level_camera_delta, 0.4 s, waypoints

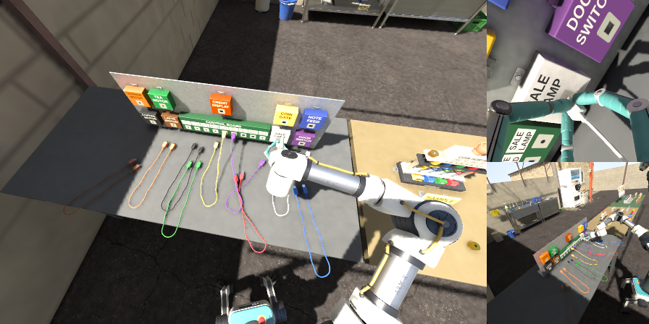R 159 665 448, 15 51 85, -11 86 -50, 6, tips 0 -1 196, 12 6 199, -13 7 199. Base. Camera 751, 0 89 46, 100 0 0

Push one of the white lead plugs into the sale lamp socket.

R501500503501500500494t500500500i500500501m500500501 B500500500
